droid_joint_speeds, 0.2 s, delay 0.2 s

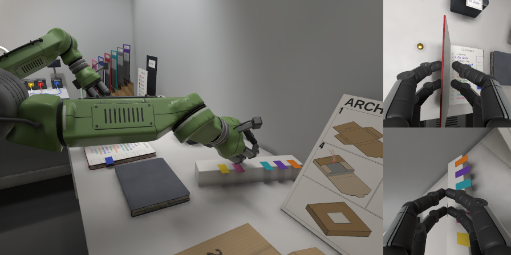R joints 10 12 54 22 51 -44 106, 789 -223 112, 83 25 -50, -19 -71 -67, 0, tips 18 -8 147, 18 4 147, -18 7 147, -18 -6 147. L joints 15 -37 81 72 55 -109 120, 521 225 137, 48 -23 -85, 3 -96 27, 15, tips 18 15 147, 18 -15 146, -18 -15 146, -18 15 146. Torso joints 679. Base. Camera 386 -660 379, 44 82 -35, 88 -47 2

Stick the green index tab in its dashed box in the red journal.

[-0.41, -0.83, 0.65, 0.39, -0.65, -0.11, 0.55, 1.00, 0.000, -0.006, -0.002, 0.000, 0.000, 0.000, 0.000, 0.000, 0.000, 0.000, 0.000, 0.000, 0.00, 0.12, -0.17, 0.14, 0.05, -0.11, 0.09, 0.89, 0.000, 0.000, 0.000, 0.000, 0.000, 0.000, 0.000, 0.000, 0.000, 0.000, 0.000, 0.000, -0.006, 0.000, 0.000, 0.00]
